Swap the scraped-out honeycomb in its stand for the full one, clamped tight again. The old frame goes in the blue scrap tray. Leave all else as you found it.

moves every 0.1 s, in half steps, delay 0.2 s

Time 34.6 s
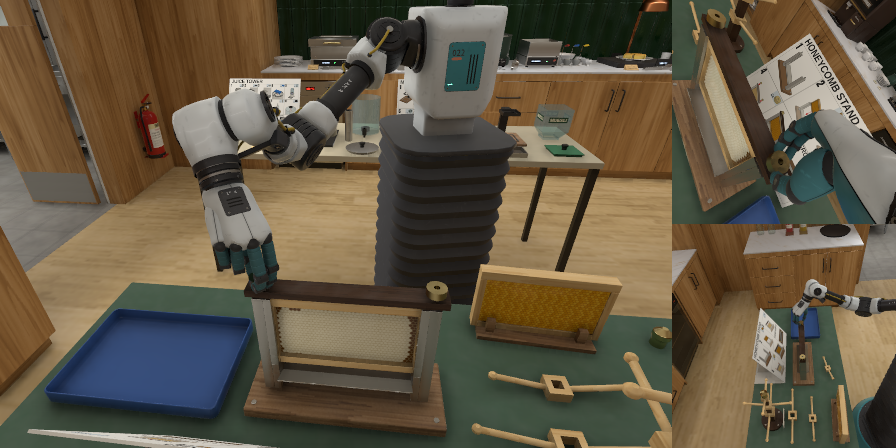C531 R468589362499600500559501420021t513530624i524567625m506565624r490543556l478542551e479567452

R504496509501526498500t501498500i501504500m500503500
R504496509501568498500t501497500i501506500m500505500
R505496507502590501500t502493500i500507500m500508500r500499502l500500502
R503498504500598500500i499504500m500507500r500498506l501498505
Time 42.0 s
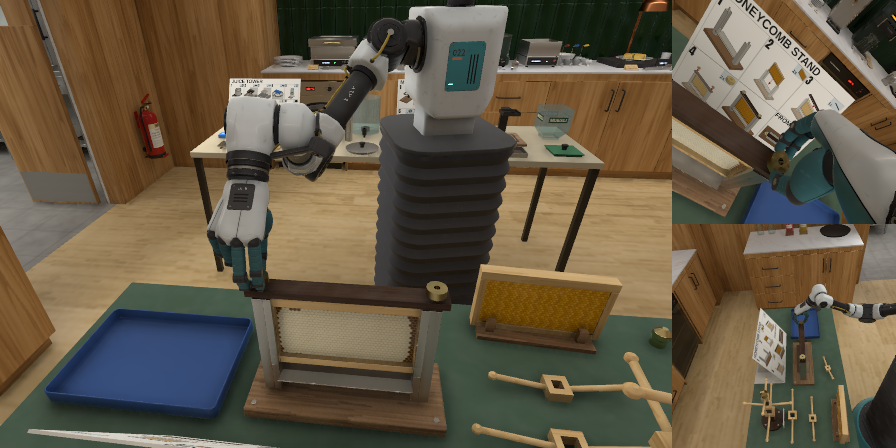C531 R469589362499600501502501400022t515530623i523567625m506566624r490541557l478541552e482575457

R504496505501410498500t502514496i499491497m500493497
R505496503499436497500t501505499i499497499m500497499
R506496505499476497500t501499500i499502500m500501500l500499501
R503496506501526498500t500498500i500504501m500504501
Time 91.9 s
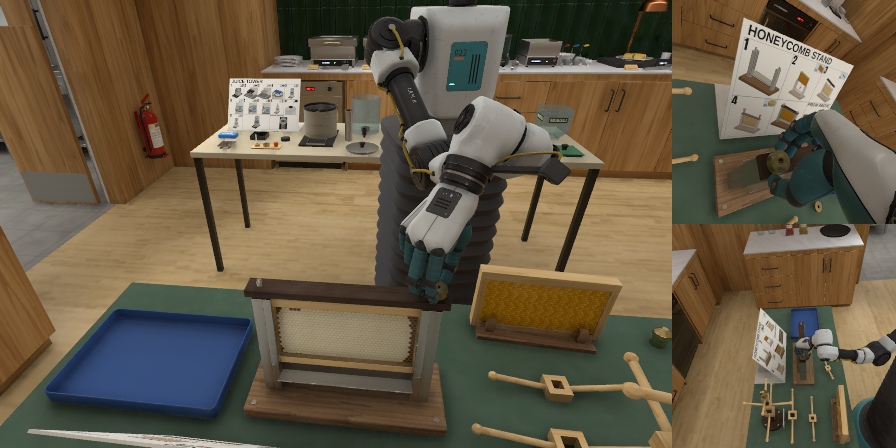C531 R534589355501600500422501438027t515526624i524568625m506568625r491540566l479539559e552576442

R501496503500480500500r500500497l501500497
R501496503500426500500t504519495i499490498m499492498r500500497
R501496503500396500500t503519494i499489497m499492498l501501498
R501496503498386499500i499488497m500492498r500500497l500500498
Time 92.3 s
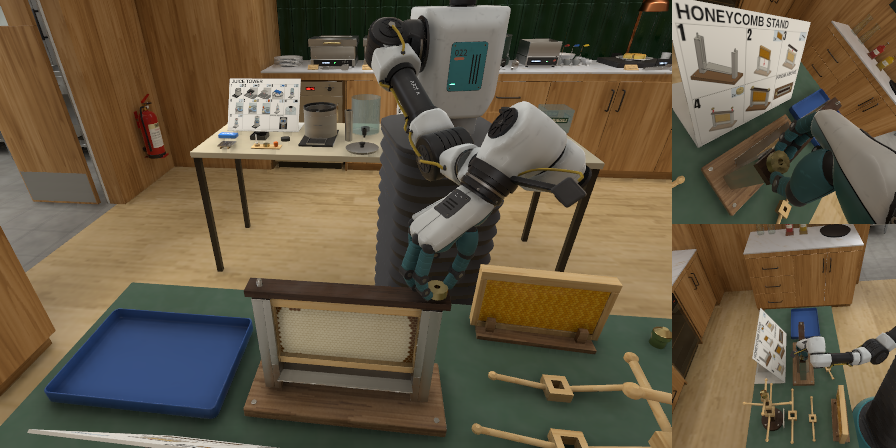C531 R534589355501600500407501463022t514529623i523567625m506566624r490540563l479539557e554571438

R502496501498382499500l500500498
R504496502497382501500r500500497l500500498
R504496502499384502500
R505496503500384500500t502519494m500492497r500501498l500501498
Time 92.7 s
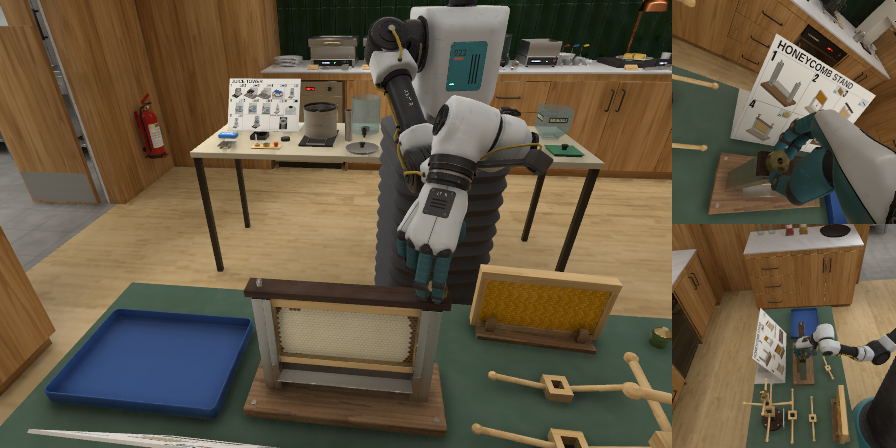C531 R533589355501600500460501408021t515530623i524567625m506565624r491540560l479540554e547582445

R505496503501384498500
R504496505501384498500
R504496505501384498500r499501499l500501499
R506496505501382498500
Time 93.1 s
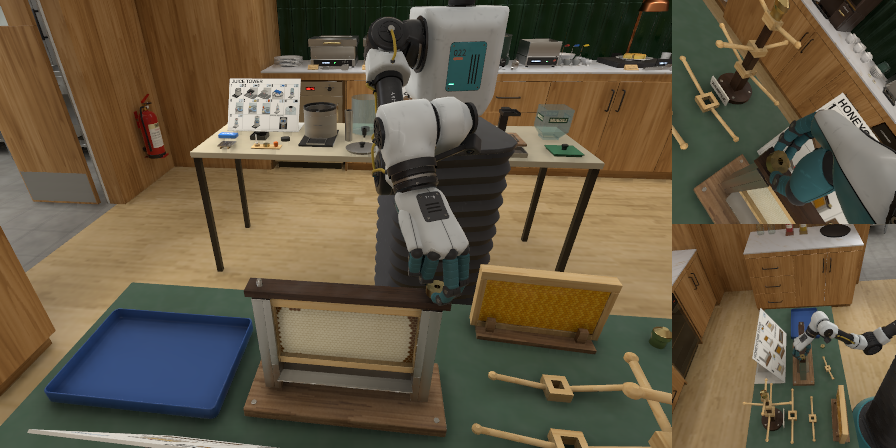C531 R533589354499600500541500409021t514530623i524567625m506565624r491541558l479541552e530581442

R505496507499412497500
R505496507499458497500m500491497r500501499
R504496509501490498500
hold
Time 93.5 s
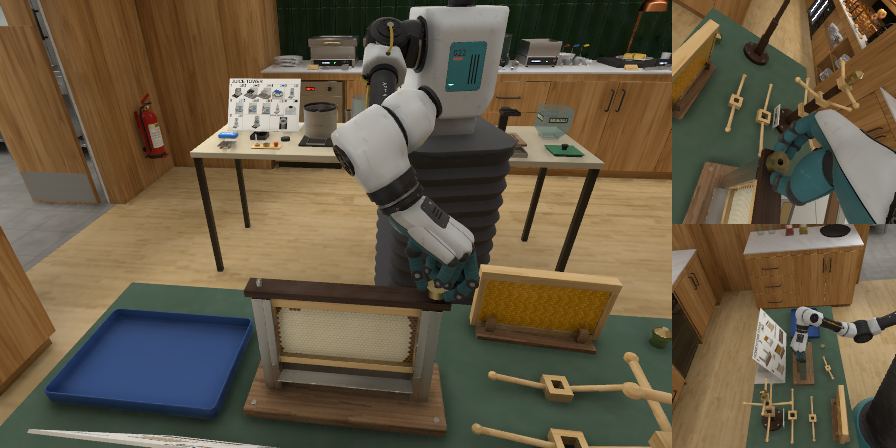C531 R533589354499600500591500459022t513529624i524566625m506565624r490542557l478541551e520569433

R502496505500500500500t506520494r500501499
hold
hold
hold
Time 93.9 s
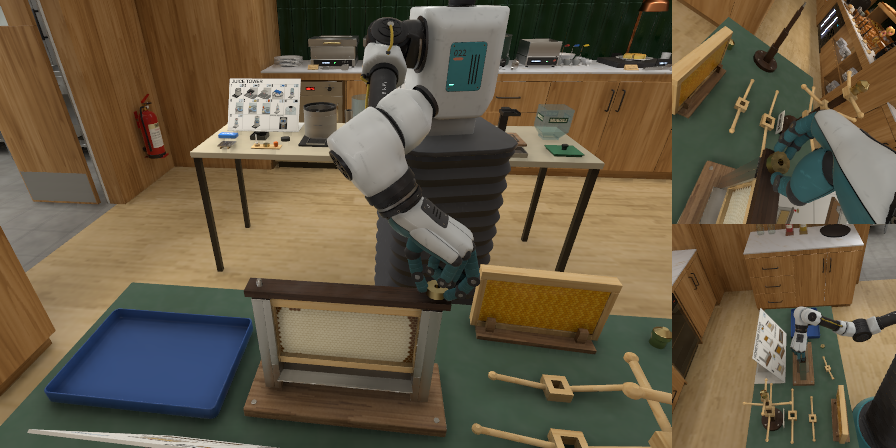C531 R533589354501600498595499468021t513529624i524566625m506565625r490542556l478542551e520568433

hold
R503496506t503511497i499494498m500495498
R505496507504508500500t500501500i500499500m500499500
R505496507504546500500t500498500i500502500m500502500
R503498506504588502500t501496500i500504500m500504500
R503498506502612501500t502493500i500508500m500507500r500499502l500499501
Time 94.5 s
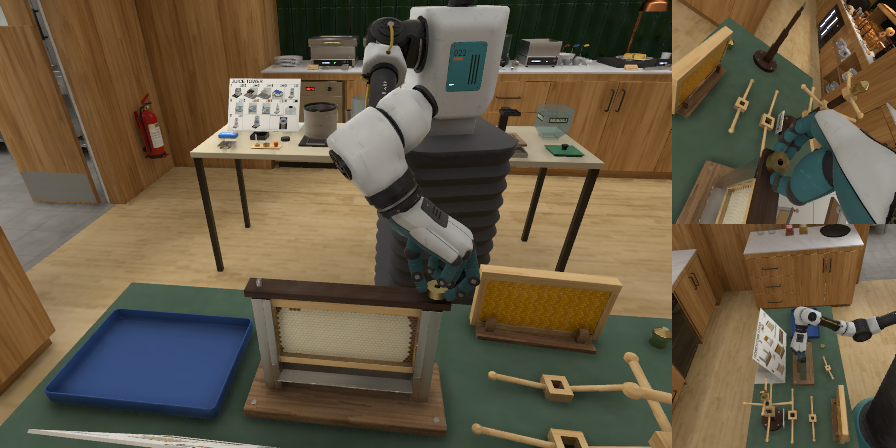C531 R533589354501600499594499467023t513528624i524567625m506566625r490543556l478542551e520568433

R504498505502616501500m500507500r500498504l500499503
R504500502500618500500t501495500i500503500r500497504l500499503
R503500499500620500500m500501500r500499505l501499506
R502498501502618501500t501499500
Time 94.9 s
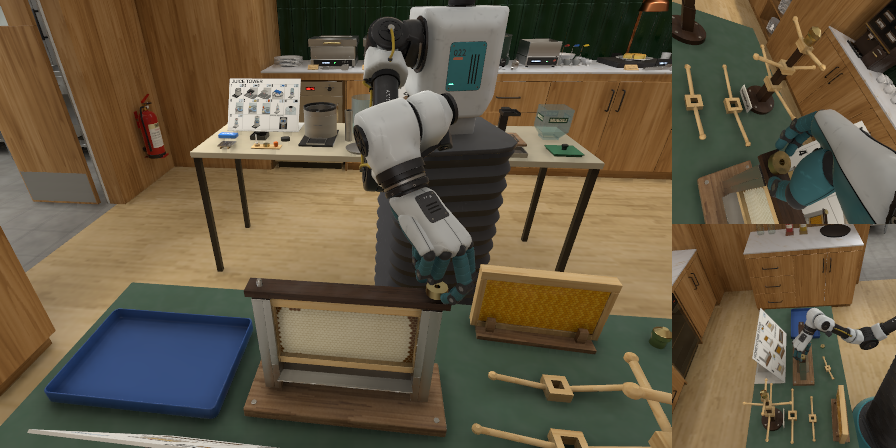C531 R533588355500600500551500414037t514522624i524574625m506573625r490542558l478541552e527581441

R504496502501616503500t501504500i500495500m500495500r500500506l501499505
R504496502501616503500
R504496502501616503500t500510500i500490500m500490500
R504498502503616504500t500501500i500499500m500499500
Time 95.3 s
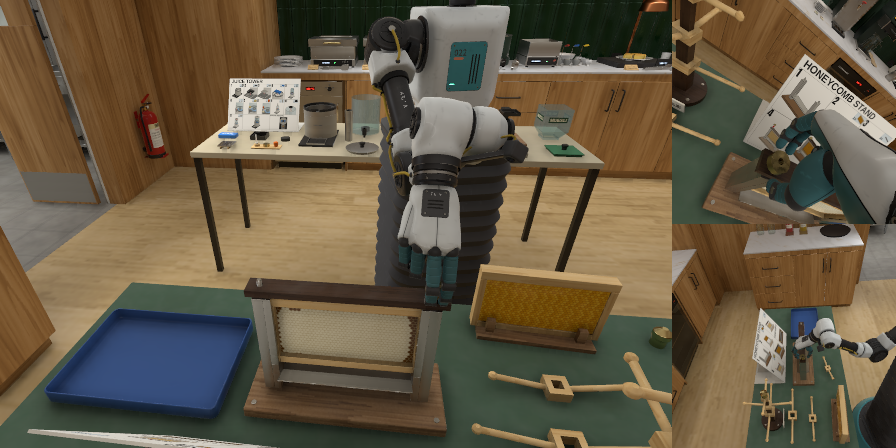C531 R533589355502600500479501402039t514520624i524574625m506574625r490540562l479540558e545582445

R504496502503610504500t501506499i499497499m500498499r500500499l500500499
R503496504501572503500t502513496i498494498m500495497r500500497l500500497
R500494504499528502500t502519494i498490497m500492497
R500496504500468500500t502515496i499492498m500494498r500500497l501500497
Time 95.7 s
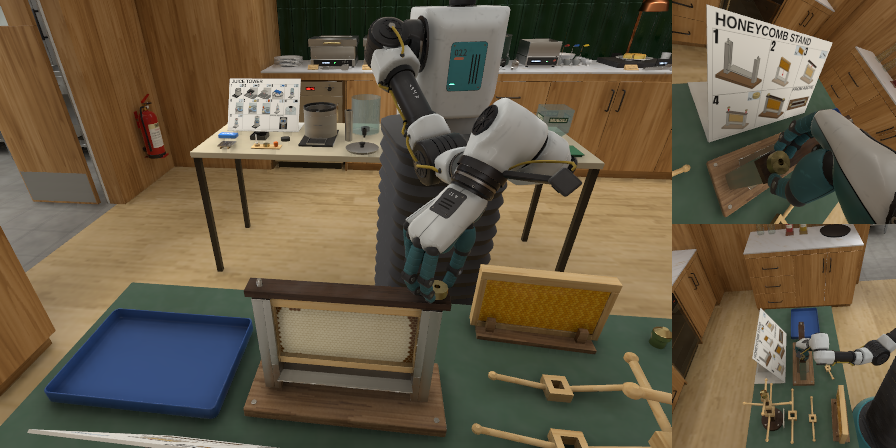C531 R534589354501600500414501449027t515526624i524568626m506568625r490540566l479539560e553572439

R501496503500420500500t501512497m500495499r500500497l501501497
R501496503500394500500r500500497
R501496503499384502500t501514496i499491498m500494498r500500497l500500498
R503496504497382501500t501516496i499489498m499493498r500500497l500500498
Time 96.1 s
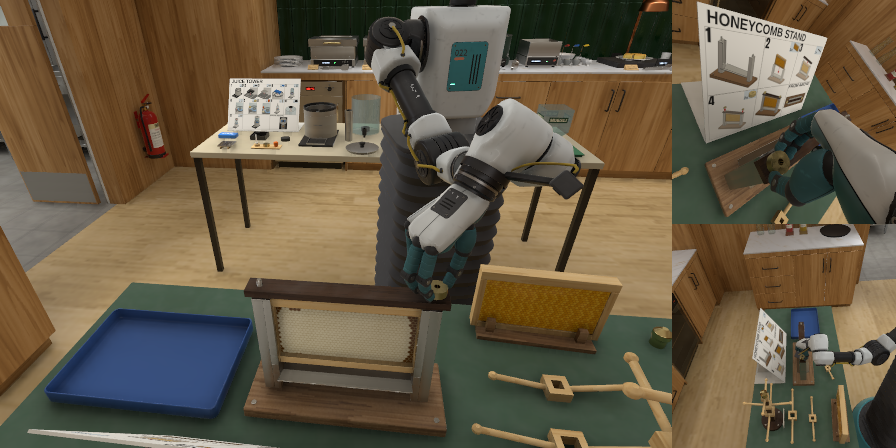C531 R534589355501600500416501445023t516529623i523567625m506566624r490540562l479539556e553575440

R503496504498382499500t501518494i499488497m499492497l500500498
R503496504500382500500r500501498l500501498
R503496504500382500500t500517494
R503496504501384498500l500501499
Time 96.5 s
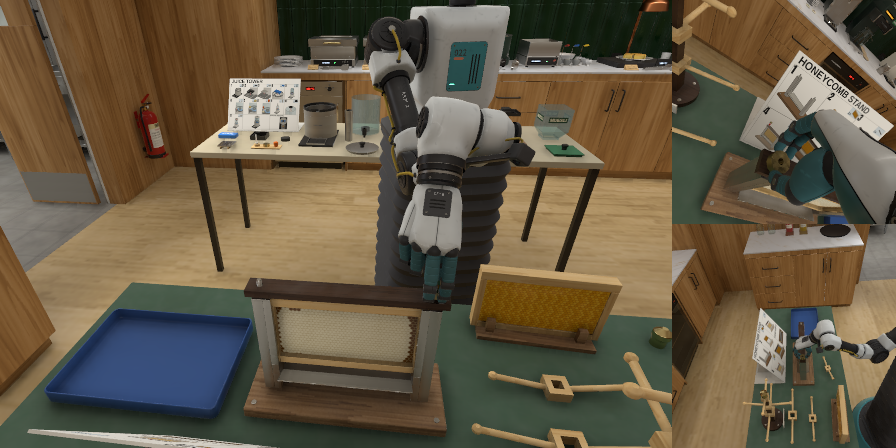C531 R533589355500600500483500401022t516530623i524567625m505566624r491540559l479540553e543583445

R503496504501384498500r499501499l500501499
R503496504501382498500
R503496504501384498500t501515496i498491498m501493498
R504494505502420496500t501506498i499496499m500497499
